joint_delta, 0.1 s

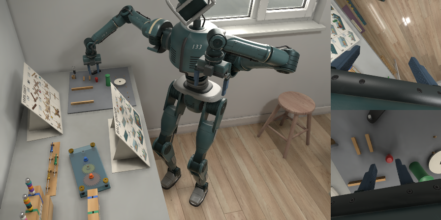R joints 81 115 -114 86 -87 59 102, 137 -678 867, -4 -5 -100, -75 66 0, 42. L joints 139 57 -105 108 -56 107 -124, 358 260 1249, 0 0 -100, -4 100 0, 110. Torso joints 446. Base. Camera 1281 675 1932, -64 -44 -63, -57 82 2

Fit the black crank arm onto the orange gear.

R494502495466522502558500 B500500500
